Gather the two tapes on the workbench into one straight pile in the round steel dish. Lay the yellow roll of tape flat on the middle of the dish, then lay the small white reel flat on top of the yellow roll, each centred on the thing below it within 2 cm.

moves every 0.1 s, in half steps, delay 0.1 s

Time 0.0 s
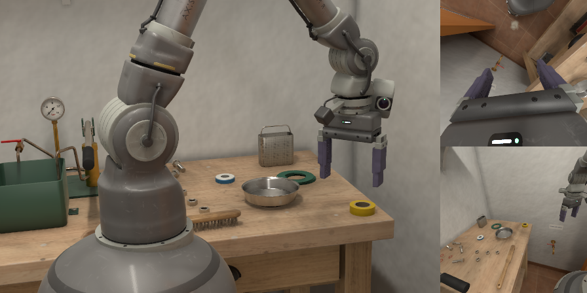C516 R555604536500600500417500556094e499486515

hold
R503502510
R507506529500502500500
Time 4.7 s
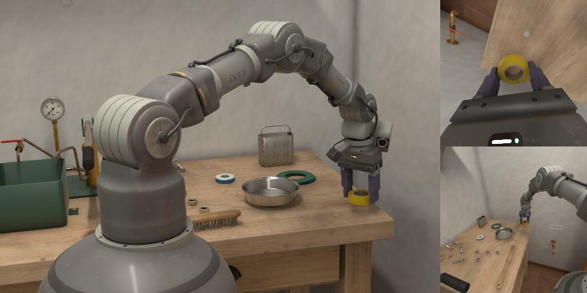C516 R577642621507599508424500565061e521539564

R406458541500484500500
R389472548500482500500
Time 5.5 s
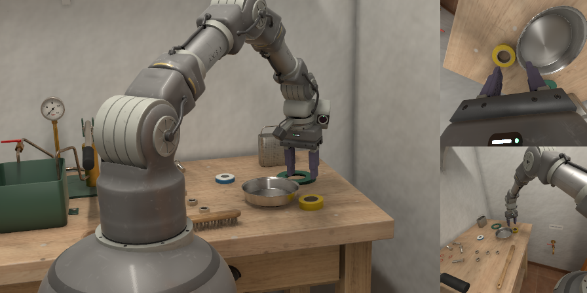C516 R539635637505599509412500547055e502527572

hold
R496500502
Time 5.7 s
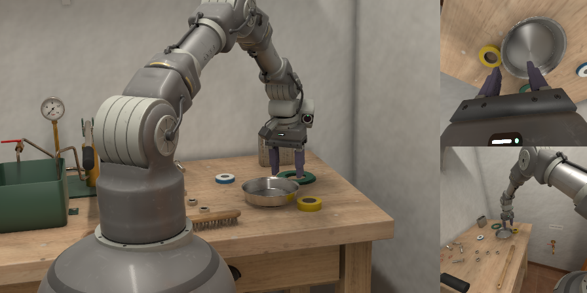C516 R535635639505599509411500545055e500527573

hold
R502500498500504500529
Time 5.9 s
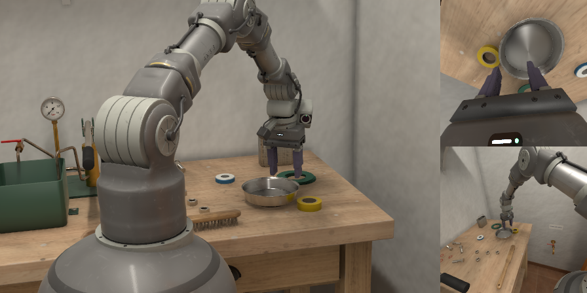C516 R535635639505599510411500545055e500527573

R507498495500516500500
R511498491500528500500
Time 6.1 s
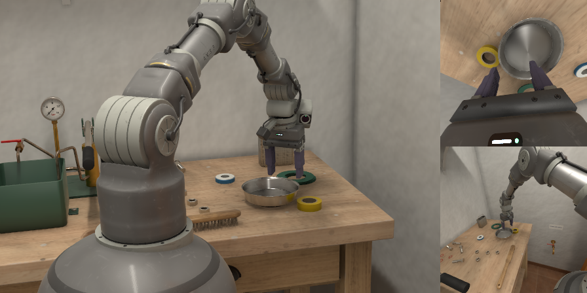C516 R535635639505599509411500546084e500527573

R513498489500538500500
R515500489500542500500
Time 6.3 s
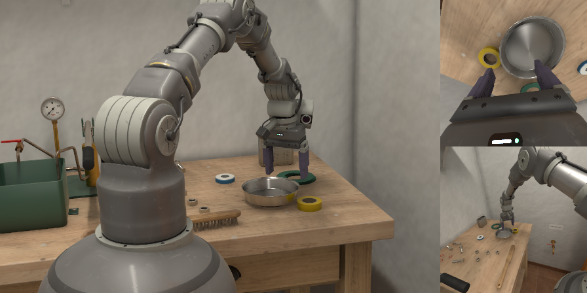C516 R536635638506599509416500554084e499526573

R515500489500544500500
R515502487500544500500
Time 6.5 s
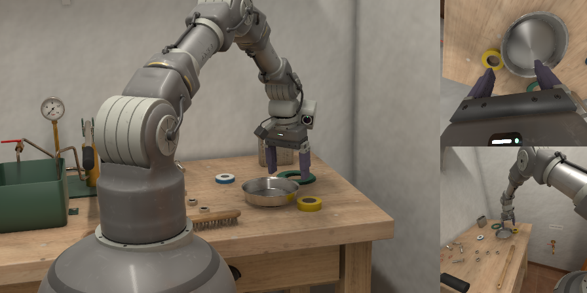C516 R537635637507599508424500564084e498527574

R515502487500544500500
R515502487500544500500
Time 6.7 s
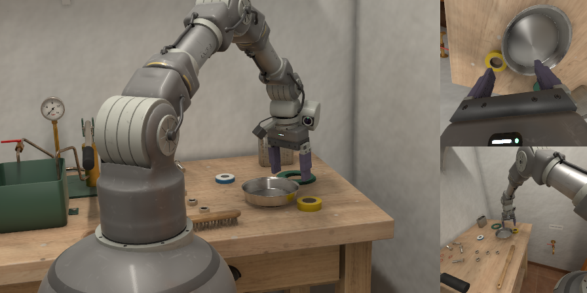C516 R538635636508599507433500574084e498527574

R515502489500544500500
R515502489500544500500
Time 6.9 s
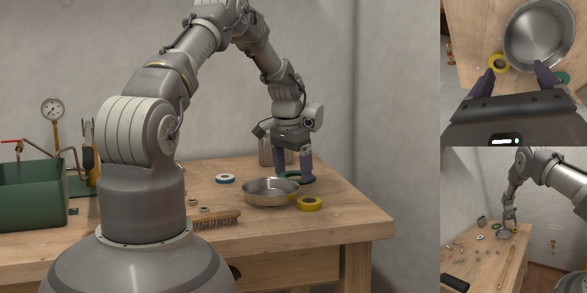C516 R540635635509599506443500582084e497527575

R515502487500544500500
R515502487500544500500
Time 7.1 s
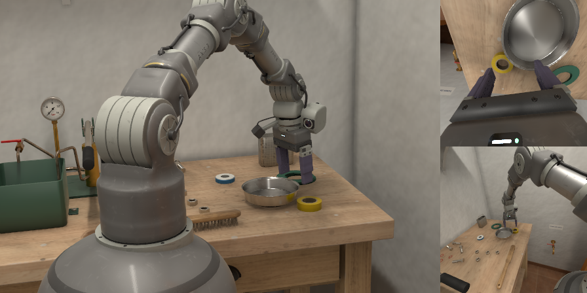C516 R541636635509599505455500589084e496528575

R513504489498544500500
R513506489498544500500
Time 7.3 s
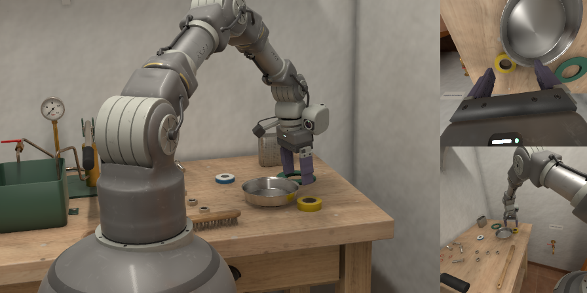C516 R542636633510599504467499595084e495528576

R513508489500544500500
R515508489500544500500
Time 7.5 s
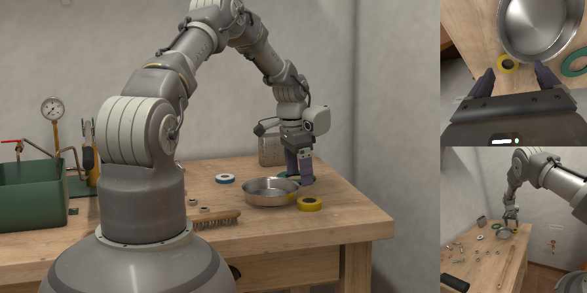C516 R544637633510599502480500598084e495530577

R511508489500544500500
R509512491500544500500
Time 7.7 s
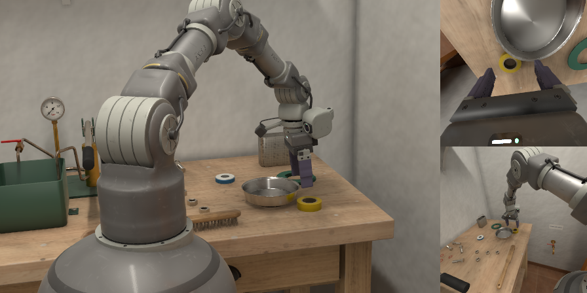C516 R545637632510599501494500600084e494531578

R507514493500544500500
R507514493500542500500
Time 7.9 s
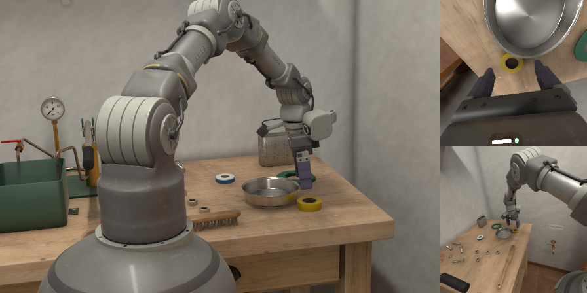C516 R546638631510599499507500600084e494532579

R507514495500540500500
R502512496500534500500
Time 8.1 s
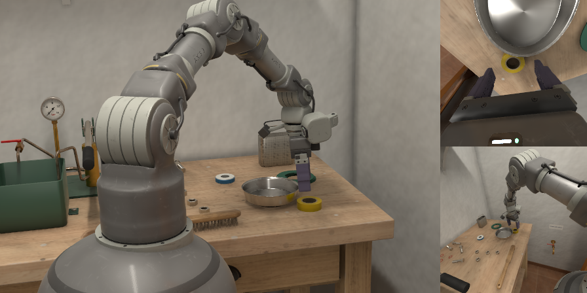C516 R546640630510599498520500598084e494534580

R500508498500522500500
R500502500
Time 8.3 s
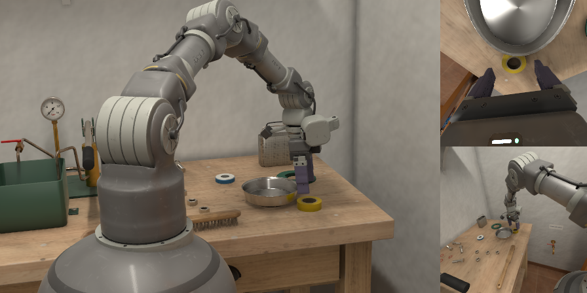C516 R546641630510599497530500595084e493535580

hold
hold
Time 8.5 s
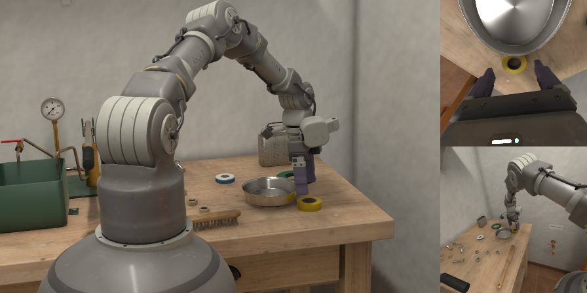C516 R546641630510599497532500595084e493535580

hold
R502516498
R506534499
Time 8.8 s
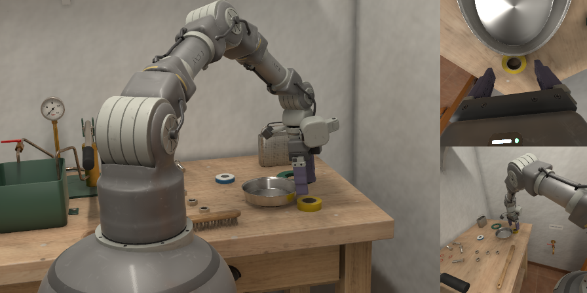C516 R547641630510599497532500595084e493536580

R508552497
R510554499
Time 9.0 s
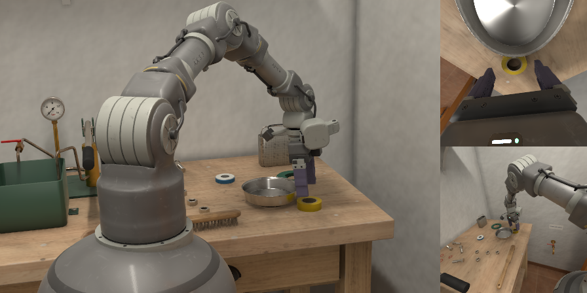C516 R547645630510599497532500595084e494539581

R506546499
R504530498500500500471
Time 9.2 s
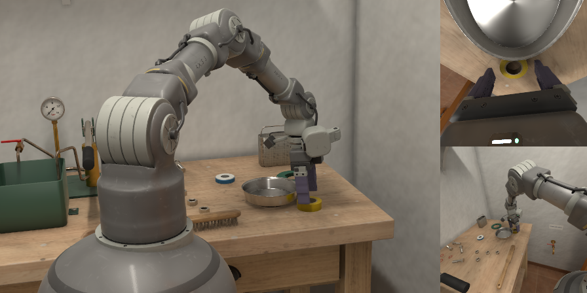C516 R548649630510599497532500595084e496542582

R502516498
R502506498
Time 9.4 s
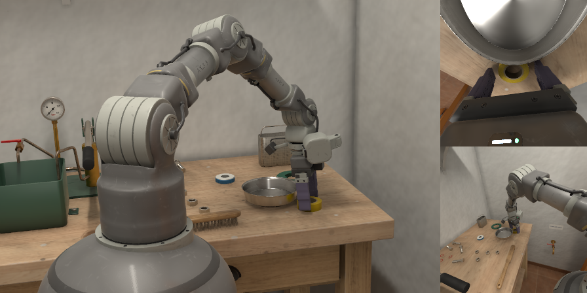C516 R548652630510599497532500595084e496544582

hold
hold
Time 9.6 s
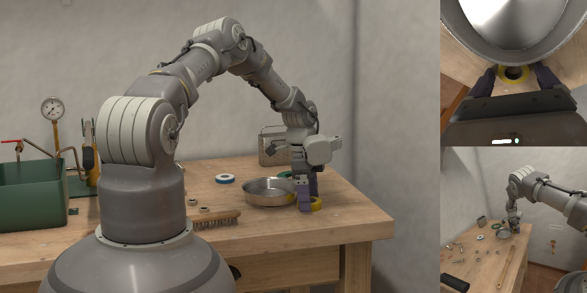C516 R548653630510599497532500595081e496544582

R500500500
hold
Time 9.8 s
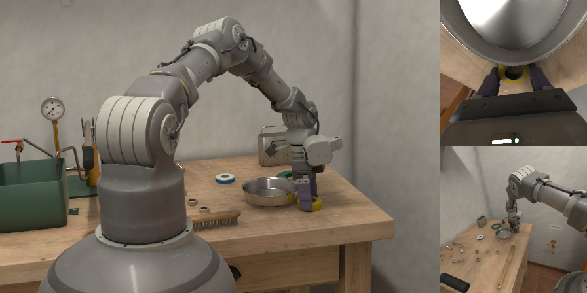C516 R548653630510599497532500595061e496544582

hold
hold
R500500500500500500490
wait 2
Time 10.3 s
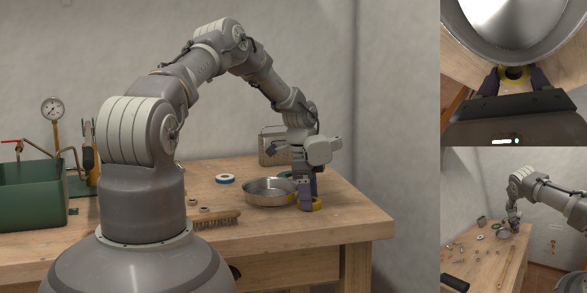C516 R548653630510599497532500595061e496544582

R502482498500490500500
R504462496500478500500
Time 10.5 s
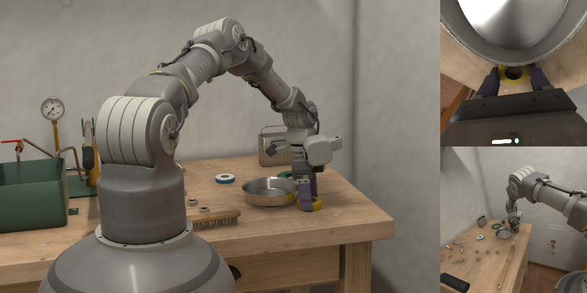C516 R548653630510599497532500595060e496544582

R509436495500466500500
R506424497500460500500
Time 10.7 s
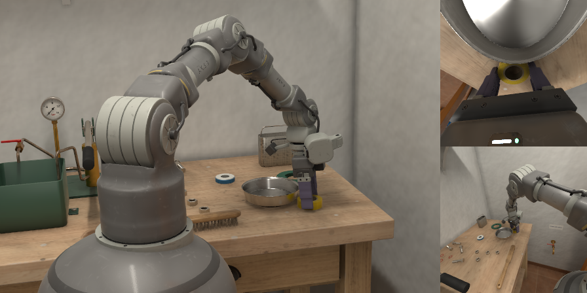C516 R549649630510599497525500597060e497540580

R494424503500456500500
R479432512500456500500
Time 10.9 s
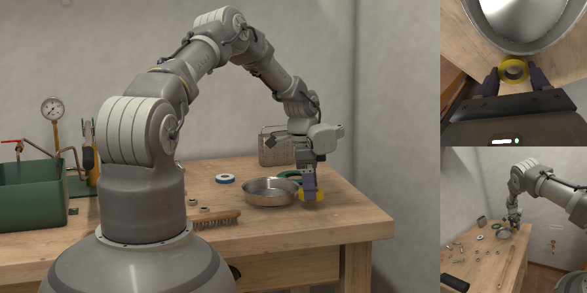C516 R549642629510599499512500599060e497534578

R456452524500454500500
R438474534500454500500
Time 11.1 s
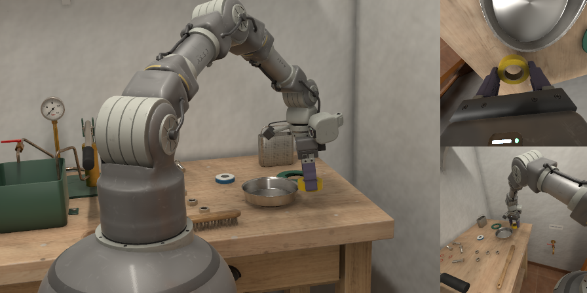C516 R547637631510599500499500600060e495530577

R428492539500454500500
R426498543500454500500
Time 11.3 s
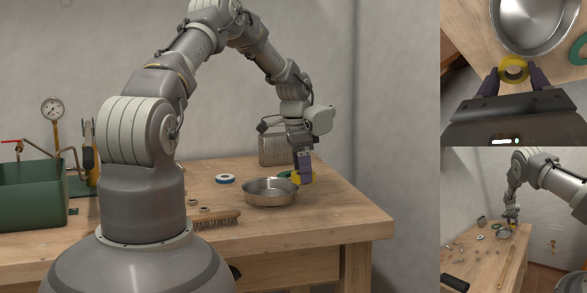C516 R542635634510599502485500599060e493528577

R426504543500454500500
R426508541500454500500
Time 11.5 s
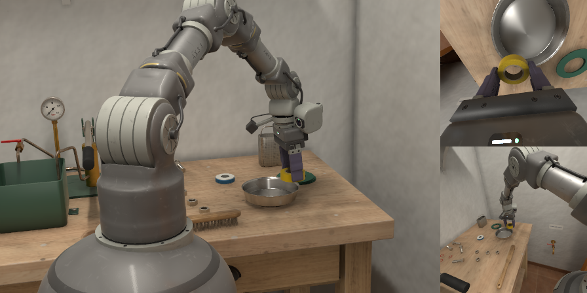C516 R536635637510599503471500596060e490528578

R439516532502460500500
R456520522502468500500
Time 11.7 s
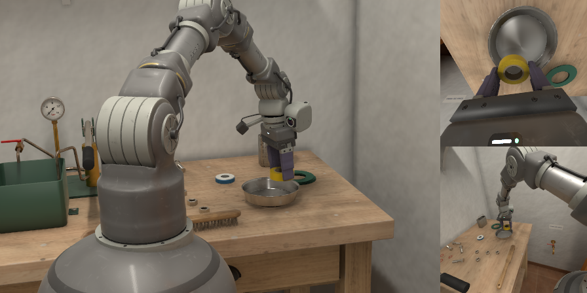C516 R529636641510599504458500591060e488528579

R477516512
hold
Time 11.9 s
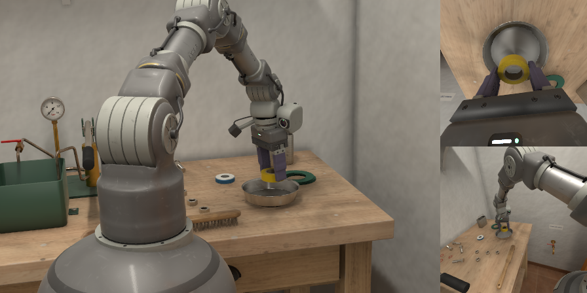C516 R526638643509599505450500587060e488529580

R498500502500498500500
hold
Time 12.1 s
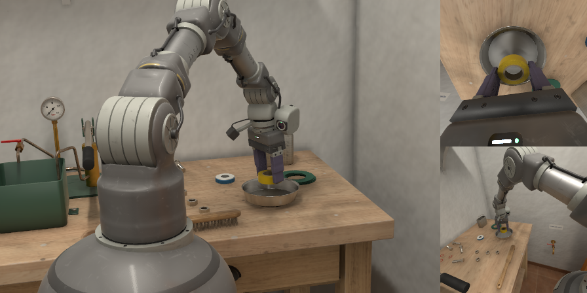C516 R525638643509599506449500586060e488529580

hold
R500516500
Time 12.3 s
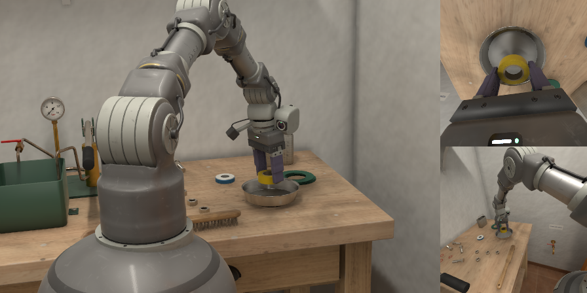C516 R525638643509599506448500586060e488529580

R500534498
R500550498
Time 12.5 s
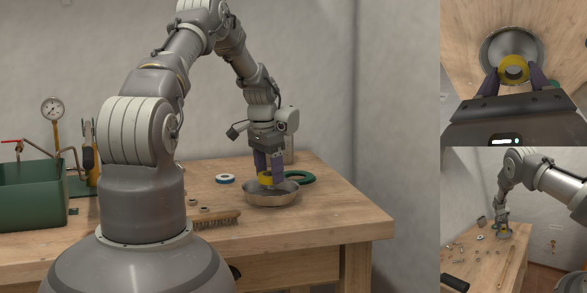C516 R525641643509599506448500586060e488531580

R500552498
R500542500
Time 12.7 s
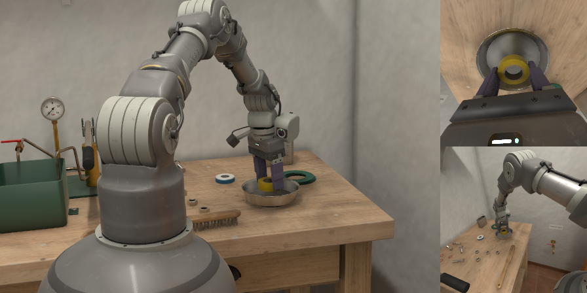C516 R525645643509599505448500586060e489534581

R500530500
hold
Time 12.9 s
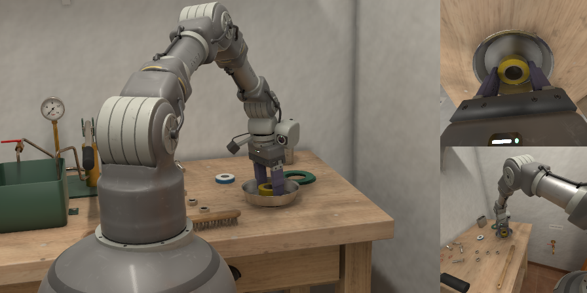C516 R525648643509599505448500586060e489536582

hold
hold
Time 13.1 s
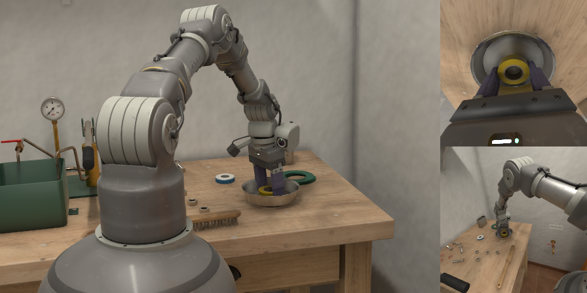C516 R525649643509599506448500586060e489537582

R498500500500500500517
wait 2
R500500500
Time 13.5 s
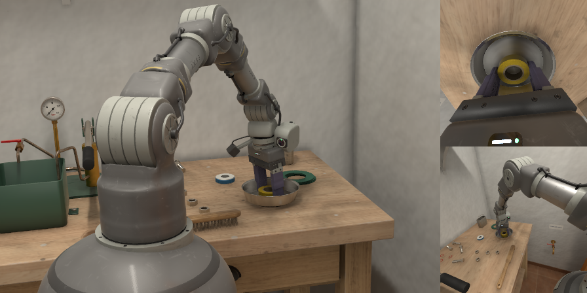C516 R525649643509599505448500586068e489537582

hold
hold
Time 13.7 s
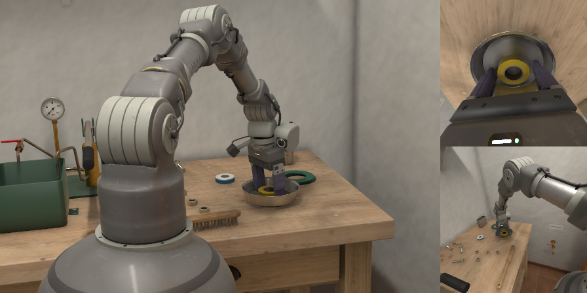C516 R525649643509599506448500586077e489537582

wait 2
R500482500502492498500
R498462502504484496500
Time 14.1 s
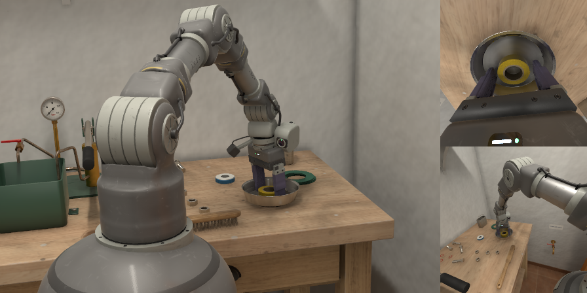C516 R525649643509599506448500585077e489536582

R491438513507474495500
R479428526509468493500
